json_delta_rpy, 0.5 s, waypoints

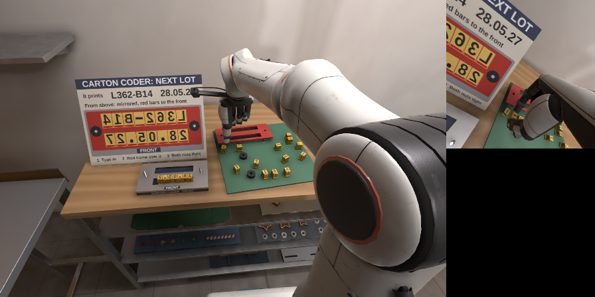R 617 93 104, -12 0 -99, 99 -4 -12, 10, tips 30 36 178, 30 72 175, 9 62 105, -14 57 94, -31 56 87. Base. Camera 24 151 593, 73 -5 -68, -7 -100 0

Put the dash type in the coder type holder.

{"arm": {"position": {"x": -52.6, "y": 150.9, "z": -13.3}, "rotation": {"roll": 0.8, "pitch": 3.5, "yaw": 2.5}, "grip": 0.00, "thumb": {"thumb_x": 1.2, "thumb_y": 13.3, "thumb_z": -2.5}, "index": {"index_x": -1.1, "index_y": -12.5, "index_z": -5.8}, "middle": {"middle_x": 0.0, "middle_y": -0.7, "middle_z": 0.3}, "ring": {"ring_x": 0.0, "ring_y": 0.0, "ring_z": -0.1}, "little": {"little_x": -0.1, "little_y": -0.3, "little_z": -0.3}}, "base": {"forward": -0.1, "left": 0.0, "turn_left": 0.0}}
